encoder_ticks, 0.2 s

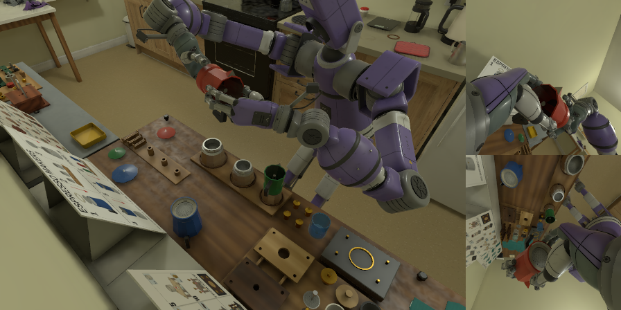R joints 137 38 -84 69 150 -88 144, 530 -43 481, 0 100 1, -35 1 -94, 78, tips 15 1 124, 24 95 125, 6 94 125, -10 42 57. L joints 87 47 -38 115 77 -27 86, 533 32 480, 0 -100 2, -98 0 -19, 74, tips 15 -2 125, 23 -91 126, 5 -90 125, -10 -43 56. Torso joints 416. Base. Camera 865 512 832, -42 -58 -70, -81 59 0
3605,2480,1098,2835,3754,1049,3685,78,15,1,124,24,95,125,6,94,125,-10,42,57,3039,2584,1621,3355,2924,1741,3028,74,15,-2,125,23,-91,126,5,-90,125,-10,-43,56,416,0,0,2048

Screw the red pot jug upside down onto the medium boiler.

3605,2480,1097,2835,3754,1049,3686,91,15,-5,124,24,101,125,6,102,125,-10,41,63,3039,2584,1621,3356,2923,1741,3028,59,17,-43,122,22,-72,126,5,-62,119,-10,-43,56,416,0,0,2048
